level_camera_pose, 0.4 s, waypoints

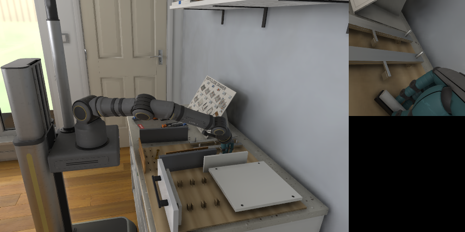R 257 599 1011, 0 100 0, 70 0 71, 9, tips 13 26 105, 20 48 107, 6 49 106. Base. Camera 627, 1 37 93, 100 -2 0
R564650503500600500570500571009t500500500i500500500m500500500 B500500500

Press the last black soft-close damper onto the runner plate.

R564646503500600501570500571000t503526489i497487494m498488494 B501501500
